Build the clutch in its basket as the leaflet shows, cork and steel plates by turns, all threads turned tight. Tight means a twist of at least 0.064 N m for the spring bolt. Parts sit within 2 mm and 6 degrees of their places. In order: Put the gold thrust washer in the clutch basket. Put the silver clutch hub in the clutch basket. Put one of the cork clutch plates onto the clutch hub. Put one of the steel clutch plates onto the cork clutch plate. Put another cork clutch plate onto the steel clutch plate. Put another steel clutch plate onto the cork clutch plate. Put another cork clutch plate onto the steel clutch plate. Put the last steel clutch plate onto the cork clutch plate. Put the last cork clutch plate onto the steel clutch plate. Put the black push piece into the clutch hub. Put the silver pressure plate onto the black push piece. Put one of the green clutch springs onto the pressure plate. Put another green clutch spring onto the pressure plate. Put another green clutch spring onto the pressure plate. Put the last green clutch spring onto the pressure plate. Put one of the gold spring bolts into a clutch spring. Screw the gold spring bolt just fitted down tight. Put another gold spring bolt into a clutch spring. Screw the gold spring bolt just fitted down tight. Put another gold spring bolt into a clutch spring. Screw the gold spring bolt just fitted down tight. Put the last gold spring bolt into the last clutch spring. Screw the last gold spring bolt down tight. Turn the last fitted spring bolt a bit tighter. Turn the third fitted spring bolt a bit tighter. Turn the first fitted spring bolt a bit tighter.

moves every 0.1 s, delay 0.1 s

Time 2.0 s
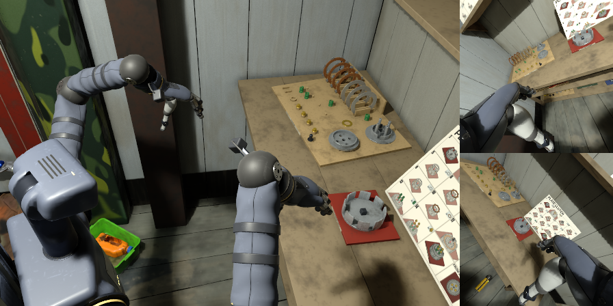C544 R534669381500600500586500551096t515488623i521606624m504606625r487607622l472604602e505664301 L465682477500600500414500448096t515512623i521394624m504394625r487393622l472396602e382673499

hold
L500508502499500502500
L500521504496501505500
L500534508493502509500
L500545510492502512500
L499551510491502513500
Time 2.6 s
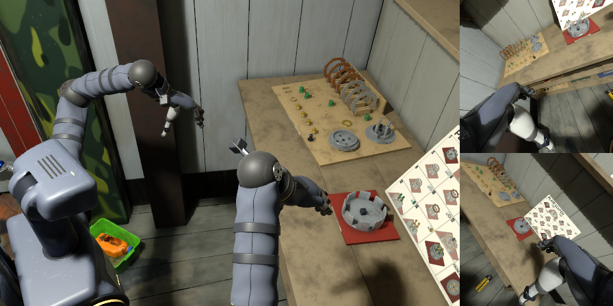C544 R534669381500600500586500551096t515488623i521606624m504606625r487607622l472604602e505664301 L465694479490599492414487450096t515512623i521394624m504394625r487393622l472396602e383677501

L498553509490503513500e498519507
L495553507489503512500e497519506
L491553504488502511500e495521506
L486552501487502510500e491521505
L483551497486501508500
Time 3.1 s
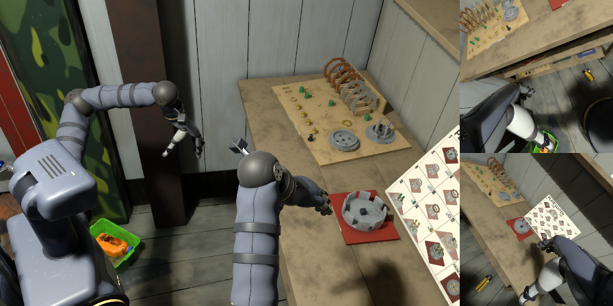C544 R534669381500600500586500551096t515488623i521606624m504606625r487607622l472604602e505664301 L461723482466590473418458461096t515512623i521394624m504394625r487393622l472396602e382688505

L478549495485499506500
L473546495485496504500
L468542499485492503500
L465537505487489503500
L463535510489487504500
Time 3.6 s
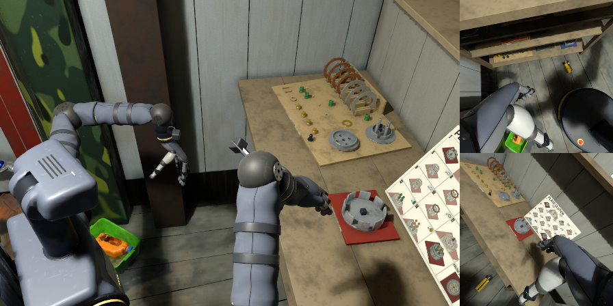C544 R534669381500600500586500551096t515488623i521606624m504606625r487607622l472604602e505664301 L444750480463574444427439469096t515512623i521394624m504394625r487393622l472396602e363704505

L462534512490486506500
L461534511491486508500
L459535510492487509500
L458534507492487509500
L457533504492487510500
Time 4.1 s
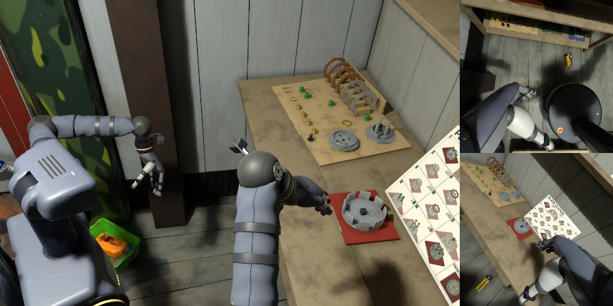C544 R534669381500600500586500551096t515488623i521606624m504606625r487607622l472604602e505664301 L422769484471557423446424464096t515512623i521394624m504394625r487393622l472396602e344710497

L455532501492489510500
L454530498492490510500
L454528494492490510500e478503483
L454527490493490510500e479503482
L454524486493491510500e480500483
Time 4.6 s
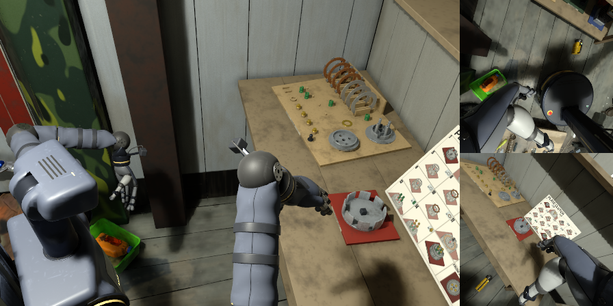C544 R534669381500600500586500551096t515488623i521606624m504606625r487607622l472604602e505664301 L396785481480538410470410469096t515512623i521394624m504394625r487393622l472396602e331712488

L453521482492492510500e482498483
L453518478492493510500
L455515476492493509500
L456511472492494509500
L457505468493496509500e483491480
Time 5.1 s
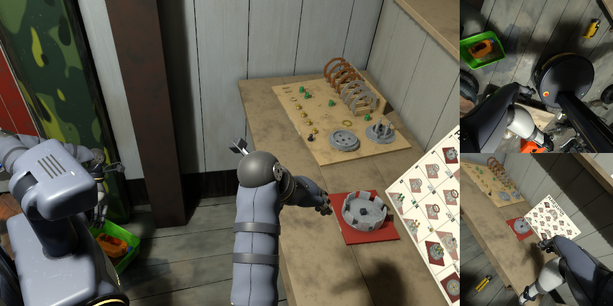C544 R534669381500600500586500551096t515488623i521606624m504606625r487607622l472604602e505664301 L373793470487522403489403479096t515512623i521394624m504394625r487393622l472396602e323710480

L460499466494498508500e482490477
L465494465494500507500e484490477
L472491469495501507500
L480490477497501505500
L488492486499501503500
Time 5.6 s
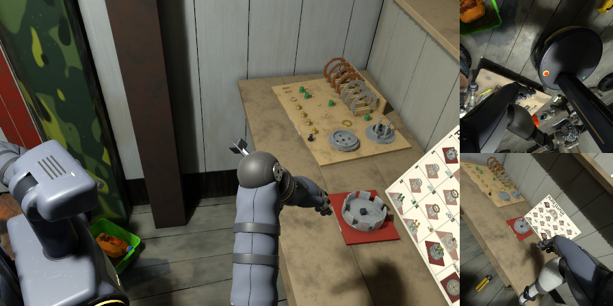C544 R534669381500600500586500551096t515488623i521606624m504606625r487607622l472604602e505664301 L354791452487510401503401490096t515512623i521394624m504394625r487393622l472396602e314704469

hold
hold
hold
L500500500
R500499499 L500499500
R500495500e500495499 L500496500e500497500
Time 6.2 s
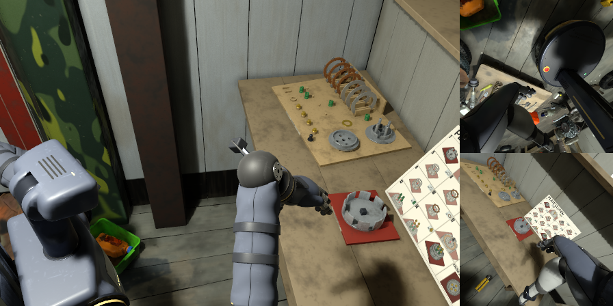C544 R534669381500600500586500551096t515488623i521606624m504606625r487607622l472604602e505664301 L352789450487509401505401490096t515512623i521394624m504394625r487393622l472396602e313701466

R500490500e500489499 L500491500e500492500
R499487500e500486499 L499487500e500487501
R500484500e500483500 L500483500e500483501
R500479500e500480501 L500479500e500480500
R500475500e500478502 L500476500e499478498
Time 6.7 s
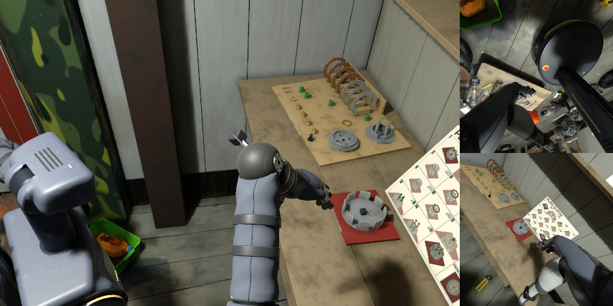C544 R534663381500600500586500551096t515488623i521606624m504606625r487607622l472604602e505658301 L352783450487509401505401490096t515512623i521394624m504394625r487393622l472396602e313696466

R500475500e500478502 L500475500e499478498
R500477500e500479501 L500477499e500479499
R500480500e500480500 L500479499e500480500
R500481500e500480499 L500480500e500480501
R500480499e500479499 L500480500e500480501
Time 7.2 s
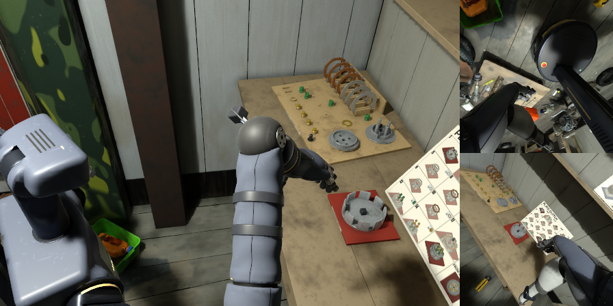C544 R534649381500600500586500551096t515488623i521606624m504606625r487607622l472604602e505643301 L352769450486509401505401490096t515512623i521394624m504394625r487393622l472396602e312681465

R500479499e500479499 L500479500e500479501
R500478500e500479500 L500479500e500479501
R500478500e500479501 L500478500e500479500
R500480500e500480500 L500480500e500480500
R500480500e500480500 L500480500e500480500
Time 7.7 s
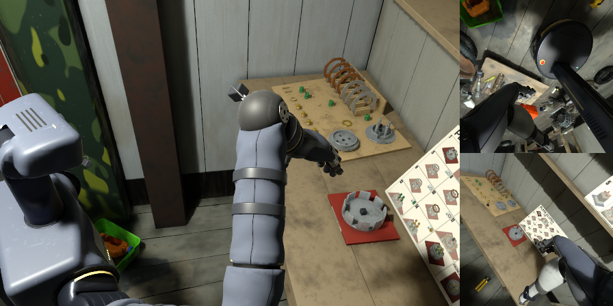C544 R534638381500600500586500551096t515488623i521606624m504606625r487607622l472604602e505634301 L352758450486509401505401490096t515512623i521394624m504394625r487393622l472396602e312672465

R500480500e500480500 L500480500e500480501
R500479500e500479500 L500479500e500480500
R500479500e500479500 L500479500e500479500
R500481500e500480499 L500480500e501480501
R500481500e500480499 L500481500e501480501
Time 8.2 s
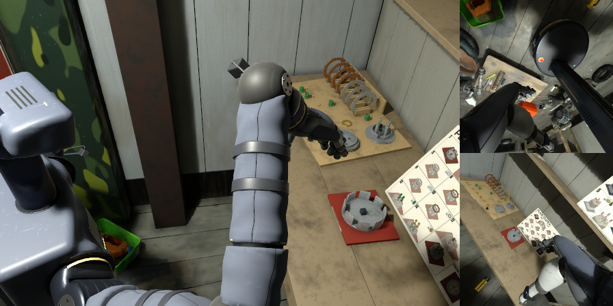C544 R534625381500600500586500551096t515488623i521606624m504606625r487607622l472604602e505620301 L352746450487509401505401490096t515512623i521394624m504394625r487393622l472396602e312658465

R500478500e500479500 L500479499e500479500
R500479500e500479500 L500479500e500479500
R500480499e500480500 L500479500e500480500
R500480499e500480500 L500480500e500480500
R500479500e500479500 L500479500e500480500
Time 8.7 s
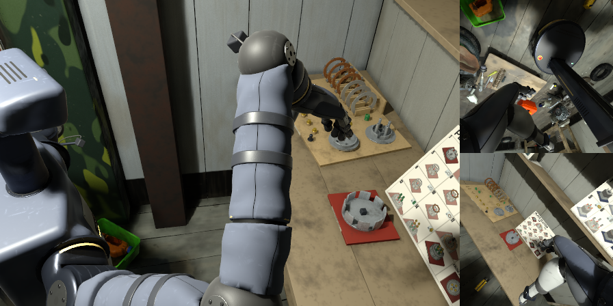C544 R534614381500600500586500551096t515488623i521606624m504606625r487607622l472604602e505609301 L352734450487509401505401490096t515512623i521394624m504394625r487393622l472396602e312646465

R500479500e500479500 L500479500e500479501
R500480500e500480500 L500480500e501480501
R500483500e500481499 L500483500e501482502
R500486500e501483497 L500486500e502484503
R500490500e501488498 L500490500e501488503
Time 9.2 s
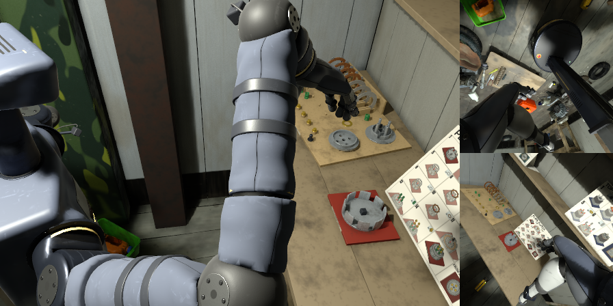C544 R534603381500600500586500551096t515488623i521606624m504606625r487607622l472604602e505598301 L352724450487509401505401490096t515512623i521394624m504394625r487393622l472396602e313636466

R500495500e500494499 L500495500
hold
hold
R500499500 B500500501
B500500509
B500500523
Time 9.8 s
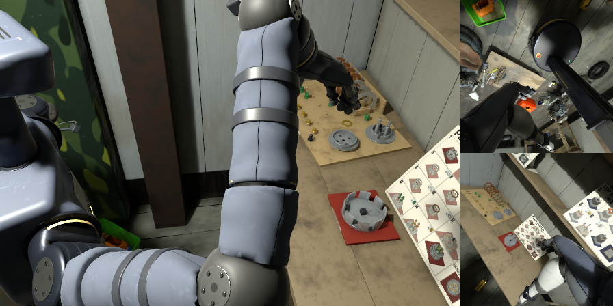C544 R534601381500600500586500551096t515488623i521606624m504606625r487607622l472604602e505596301 L352722450487509401505401490096t515512623i521394624m504394625r487393622l472396602e313634466

L499500500 B500500540
R499500502 B500500553
L498500500 B500500562
R499499502 B500500566
B500500567
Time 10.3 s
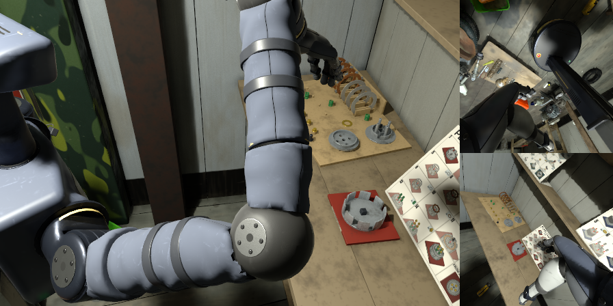C544 R530601403500600500576500564096t515488623i521606624m504606625r487607622l472604602e515596319 L339722441503509400506401491096t515512623i521394624m504394625r487393622l472396602e298634451

B500500563
B500500555
B500500543
R501500499 B500500528
R501500498 L501499500 B500500512
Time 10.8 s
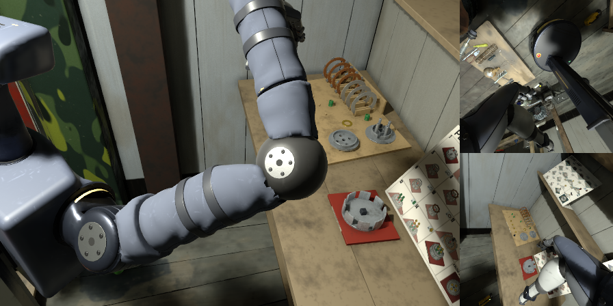C544 R518601432500600500560500580096t515488623i521606624m504606625r487607622l472604602e522596346 L324722426525509404508401493096t515512623i521394624m504394625r487393622l472396602e282634426

R502500497 L502499501 B504500504
B512500504
L501500501 B521500509
B529500514
B537501518
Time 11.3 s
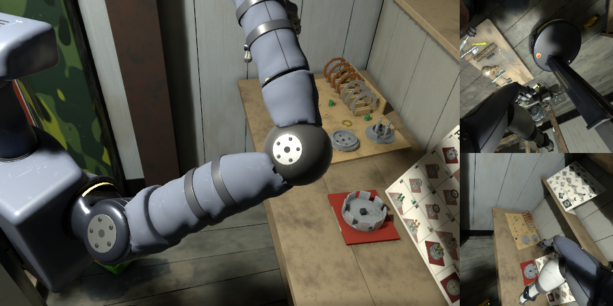C544 R519601441500600500557500582096t515488623i521606624m504606625r487607622l472604602e528596359 L326722428529509405508401493096t515512623i521394624m504394625r487393622l472396602e284634428

B545501522
R500500502 B551501524
B556501526
B561502529
L500500501 B565502531
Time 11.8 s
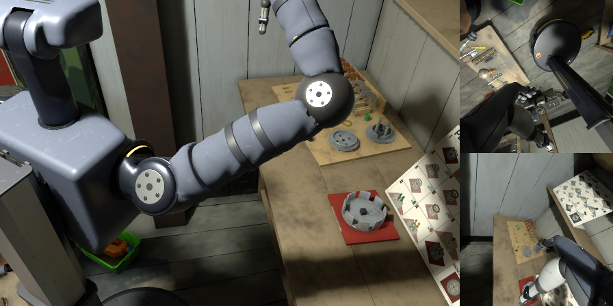C544 R527601475500600500549500587096t515488623i521606624m504606625r487607622l472604602e544596397 L336722445537509408509401494096t515512623i521394624m504394625r487393622l472396602e295634441

B567502531
B568502532
B568502532
R499500500 B566502531
B564502530
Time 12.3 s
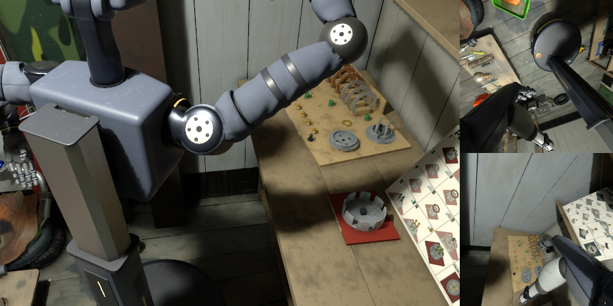C544 R533601523500600500538500593096t515488623i521606624m504606625r487607622l472604602e560596446 L347722468549509413510401495096t515512623i521394624m504394625r487393622l472396602e307634459

B560502529
B555502526
B549501522
B543501519
B536501517
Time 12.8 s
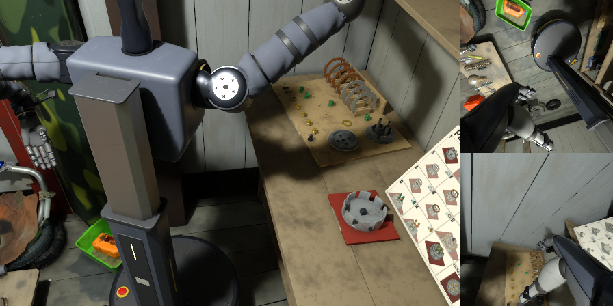C544 R533601559500600500529500596096t515488623i521606624m504606625r487607622l472604602e566596480 L353722487557509418510401496096t515512623i521394624m504394625r487393622l472396602e313634472

R500499497 B527501513
R500499497 B518500507
B510500503
hold
hold
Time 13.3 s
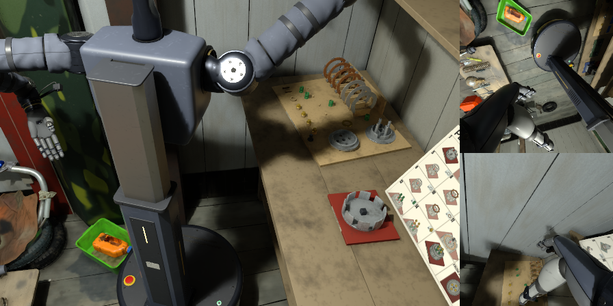C544 R532601576500600499525500597096t515488623i521606624m504606625r487607622l472604602e569596499 L355722496560509421510401497096t515512623i521394624m504394625r487393622l472396602e316634480

hold
hold
hold
hold
hold
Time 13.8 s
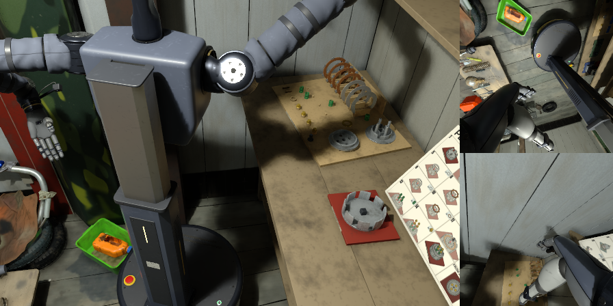C544 R532601576500600500524500597096t515488623i521606624m504606625r487607622l472604602e569596499 L355722496560509421510401497096t515512623i521394624m504394625r487393622l472396602e316634480

hold
Rm500499500
Ri498500500m500485500r500492501l500499501
Ri496500500m500453485r500462496l502480507
Ri495500500m501446465r502438471l505448498
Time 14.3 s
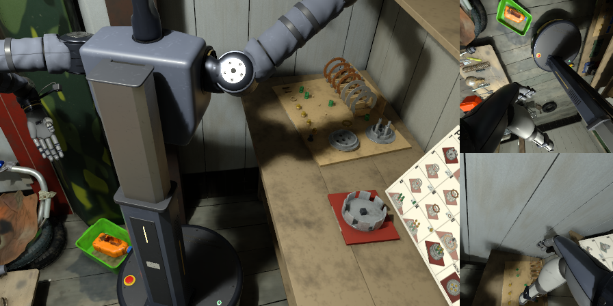C544 R532601576500600500524500597096t515488623i520606624m504595625r487600622l472603603e569596499 L355722496560509421510401496096t515512623i521394624m504394625r487393622l472396602e316634479

Rm502461454r502449450l507439471
Ri498500500m502484466r503476452l505461452
Rl502488465
Rl500501484
Rr500500498
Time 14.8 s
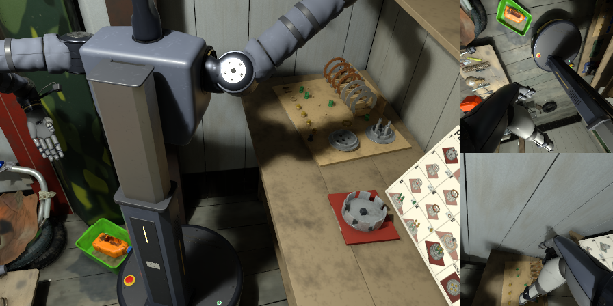C544 R532601576500600500524500597072t515488623i515605624m506544576r490540568l479538565e569596499 L355722496560509421510401496096t515512623i521394624m504394625r487393622l472396602e316634479

R503505499500502500500t500508501i500492501m500500499l500501497
R509514497500507500500t500512501i500489501
R516525495500511500500t500513501i500487501
R521533494500515500500t500511497i500486491
R523538494500517500500t500511490i500487485
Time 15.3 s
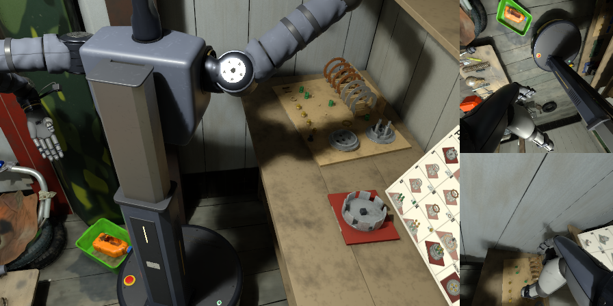C544 R537609574500600500536500593051t515501624i515591625m506544574r490540566l478539560e573601495 L355722496560509421510401496096t515512623i521394624m504394625r487393622l472396602e316634479

R524540493500518500500t501513484i501491486e512516487
R524540493500519500500t501512495i500497503m500500499r500501499l501500499e511515487
R524539493500518500500t499500497i500499496m499500500r500501500l501500500
R524540493499518500500t498500495m500500501
R524540493499518500500t500499493m500500501
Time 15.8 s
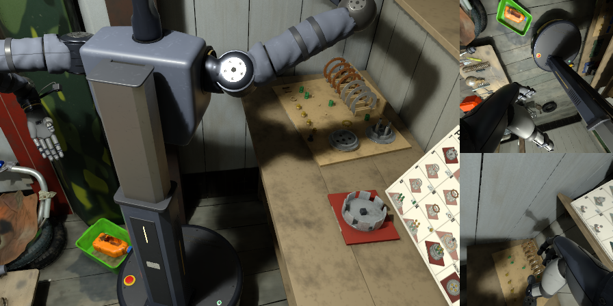C544 R549629571500600500564500577030t516516614i516579615m506544574r490540566l479539559e579609490 L355722496560509421510401496096t515512623i521394624m504394625r487393622l472396602e316634479

R524540493500518500500
R524540493500519500500
R524540493500519500500e505513494
R524540493500518499500e504511495
R524539493500518499500
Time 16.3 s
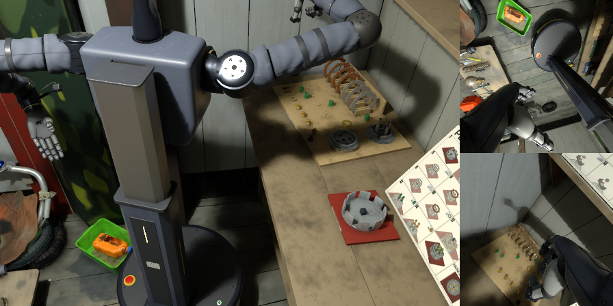C544 R564654566500600500589500546030t516516607i516579607m506544575r490541566l479539560e583620486 L355722496560509421510401496096t515512623i521394624m504394625r487393622l472396602e316634479

R525540493500518500500
R525540493500518500500
R524540493500518500500
R524540493500518500500
R524540494500519500500e501508503
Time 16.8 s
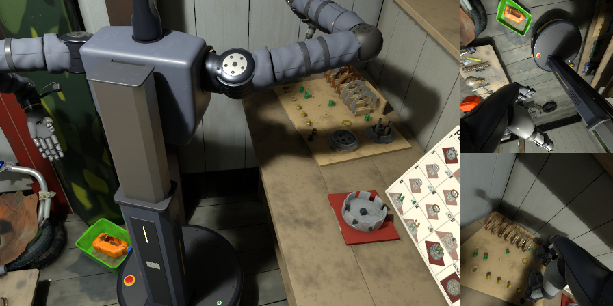C544 R577677563500600500599500513030t516516607i516579607m506544575r490541566l479539560e585628485 L355722496560509421510401496096t515512623i521394624m504394625r487393622l472396602e316634479

R524540493500519500500
R524539493500518499500
R524540493500518499500
R524540493500518500500
R524539493500518500500
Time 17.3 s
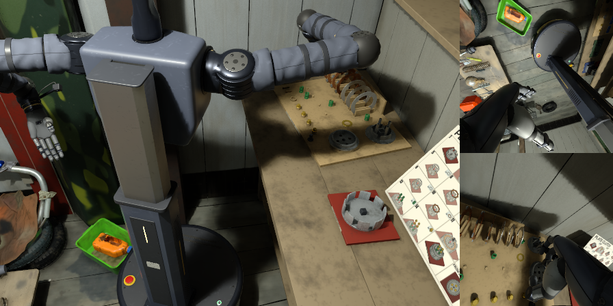C544 R591699559500600500597500477030t516516607i516579607m506544575r490541566l479539560e585634489 L355722496560509421510401496096t515512623i521394624m504394625r487393622l472396602e316634479

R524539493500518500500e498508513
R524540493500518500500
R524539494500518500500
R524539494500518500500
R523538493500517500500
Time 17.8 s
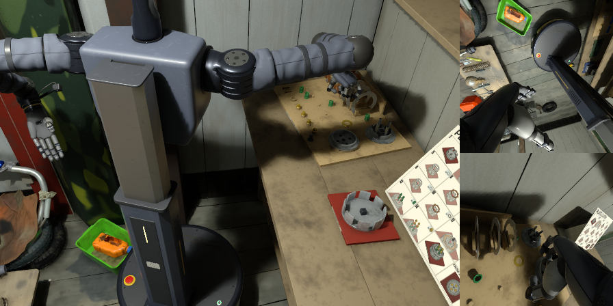C544 R605722555500600500583500445030t516516607i516579607m506544575r490541566l479539560e584641497 L355722496560509421510401496096t515512623i521394624m504394625r487393622l472396602e316634479

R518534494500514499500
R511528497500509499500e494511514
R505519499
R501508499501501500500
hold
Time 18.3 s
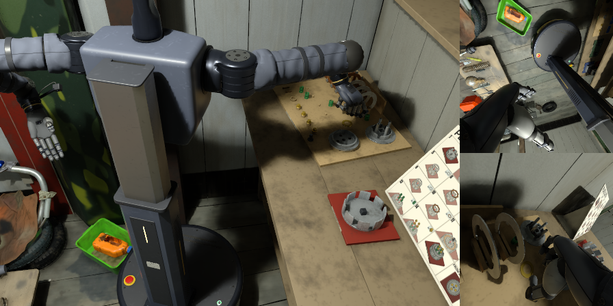C544 R612737553500600500572500431030t516516607i516579607m506544575r490541566l479539560e582647503 L355722496560509421510401496096t515512623i521394624m504394625r487393622l472396602e316634480

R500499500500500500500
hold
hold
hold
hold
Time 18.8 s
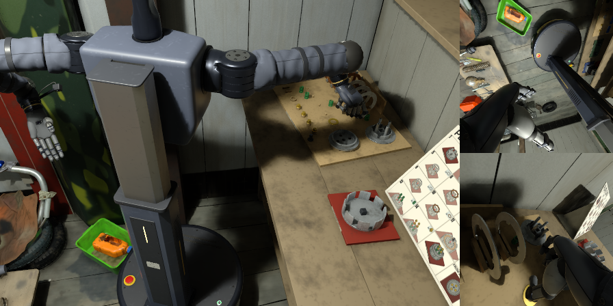C544 R612737553500600500572500430030t516516607i516579607m506544575r490541566l479539560e581647503 L355722496560509421510401496096t515512623i521394624m504394625r487393622l472396602e316634480

R491494500
R484490501
R487497501
R492507500
R496507500
